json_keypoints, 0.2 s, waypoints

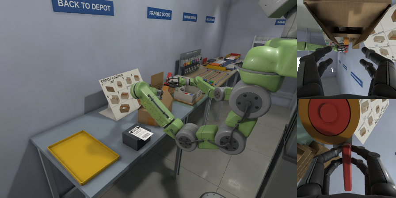R 761 -386 154, 87 48 -10, -21 56 80, 15, tips 18 -15 146, 18 16 146, -18 16 146, -18 -15 146. L 605 31 216, 33 -84 -43, 93 36 0, 75, tips 18 46 146, 18 -45 146, -18 -46 146, -18 46 146. Base. Camera 33 792 614, 57 -71 -41, -77 -63 3
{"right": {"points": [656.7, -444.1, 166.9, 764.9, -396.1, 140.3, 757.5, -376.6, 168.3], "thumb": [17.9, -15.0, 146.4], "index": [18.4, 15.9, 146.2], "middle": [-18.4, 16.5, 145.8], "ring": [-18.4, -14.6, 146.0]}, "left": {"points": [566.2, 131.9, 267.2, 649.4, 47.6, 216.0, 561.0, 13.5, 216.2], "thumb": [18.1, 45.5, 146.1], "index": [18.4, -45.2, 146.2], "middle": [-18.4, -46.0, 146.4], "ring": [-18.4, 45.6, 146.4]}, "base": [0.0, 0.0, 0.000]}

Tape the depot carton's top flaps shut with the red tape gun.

{"right": {"points": [656.5, -441.3, 173.2, 763.0, -389.1, 152.8, 758.8, -378.0, 169.0], "thumb": [18.0, 15.8, 128.8], "index": [18.4, -25.8, 118.4], "middle": [-18.4, -24.3, 120.1], "ring": [-18.4, 24.8, 121.3]}, "left": {"points": [566.0, 131.8, 240.3, 649.6, 47.7, 189.3, 560.9, 13.2, 189.4], "thumb": [18.1, 45.7, 146.1], "index": [18.4, -45.5, 146.2], "middle": [-18.4, -46.3, 146.4], "ring": [-18.4, 46.2, 146.4]}}
